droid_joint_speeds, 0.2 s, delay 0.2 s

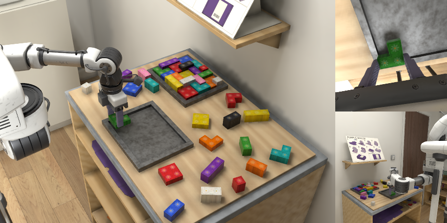R joints -93 90 86 136 -93 -92 137, 545 143 61, 0 0 -100, 0 -100 0, 54. Torso joints 641. Base. Camera 148 -792 953, 41 64 -65, 84 -54 0

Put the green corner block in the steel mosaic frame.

[-0.01, -0.03, 0.06, 0.00, 0.07, 0.02, 0.01, 0.61, 0.000, 0.000, 0.000, 0.00]
